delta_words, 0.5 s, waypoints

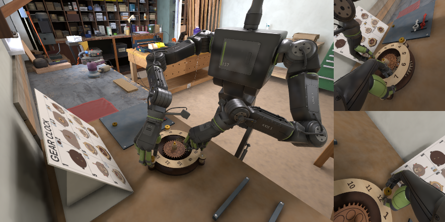R -48 456 385, 0 100 1, -44 1 -90, 31, tips 15 24 124, 24 70 125, 7 70 125, -10 42 65, -21 39 59. L 128 467 449, -2 100 0, 100 2 -5, 26, tips 16 -26 124, 24 -67 125, 6 -68 125, -10 -43 56, -22 -42 51. Base. Camera 1362, 1 54 84, 100 -2 0

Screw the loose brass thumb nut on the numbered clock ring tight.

R left 1 up 1 near 1 ccw 39 close 13t500508499i499495499m500494499r500499501l500500499 L right 0 close 15t501484496i499507498m500508497r500500500l500500500
